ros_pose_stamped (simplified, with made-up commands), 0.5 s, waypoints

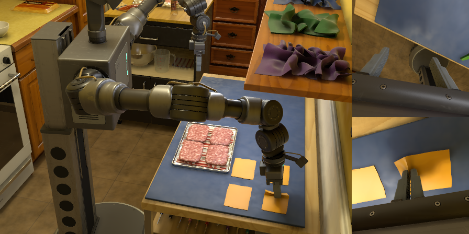R 691 -365 24, 20 -3 -98, -16 -99 0, 4. L 399 399 114, 0 0 -100, 8 -100 0, 80. Base. Camera 461 -1434 916, -8 86 -51, 100 10 1
right_pose: {position: {x: 0.6907, y: -0.3653, z: 0.0238}, orientation: {x: 0.991, y: -0.081, z: 0.102, w: 0.008}}
right_gripper: {position: 0.0041}
left_pose: {position: {x: 0.3992, y: 0.3993, z: 0.1143}, orientation: {x: 0.999, y: 0.039, z: 0.001, w: 0.002}}
left_gripper: {position: 0.0801}
base: {forward: 0.0000, left: 0.0000, turn_left: 0.000}

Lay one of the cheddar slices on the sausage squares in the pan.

right_pose: {position: {x: 0.6893, y: -0.3664, z: 0.0591}, orientation: {x: 0.984, y: -0.079, z: 0.158, w: -0.014}}
right_gripper: {position: 0.0061}
left_pose: {position: {x: 0.3997, y: 0.3988, z: 0.1140}, orientation: {x: 0.999, y: 0.039, z: 0.001, w: 0.002}}
